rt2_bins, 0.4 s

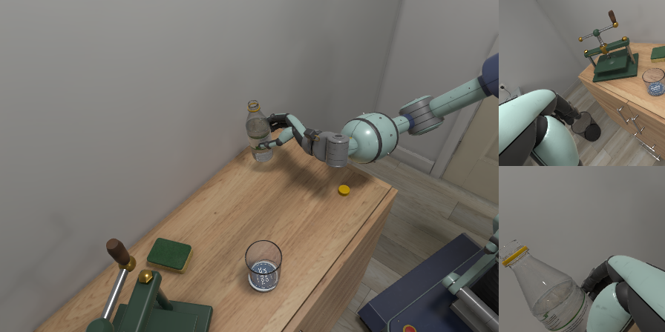R 513 -614 125, 71 -58 -41, -59 -80 11, 52, tips 14 11 124, 21 79 125, 4 78 125, -13 75 121. L 452 -47 358, 0 0 -100, -100 0 0, 96, tips 15 12 123, 21 -106 124, 4 -106 125, -13 -107 122. Camera 867 -14 793, -29 -59 -75, -85 52 -7

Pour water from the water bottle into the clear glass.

0 155 171 131 99 165 155 155 128 128 128 128 128 128 128 128 128 128 128 128 128 128 128 128 128 128 0 128 128 128 128 128 128 128 128 128 128 128 128
